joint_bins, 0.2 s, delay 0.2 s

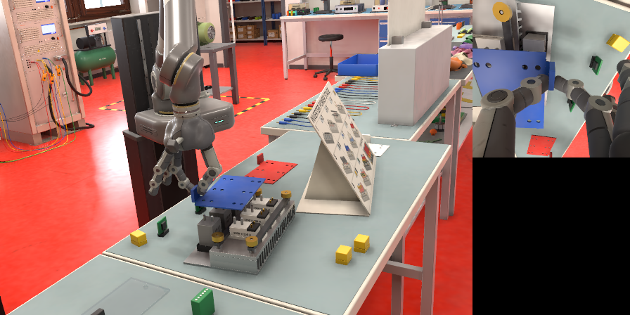R joints 12 29 -17 100 -7 65 95, 546 -230 151, -4 3 -100, -83 -56 2, 1, tips 0 -13 175, 30 99 175, 0 11 177, -30 95 176. Torso joints 725. Base. Camera 1519 -767 606, -78 53 -34, 58 81 -8

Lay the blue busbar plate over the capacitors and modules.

129 129 128 127 129 128 128 0 128 128 128 128 128 128 128 128 128 128 128 128 128 128 128 128
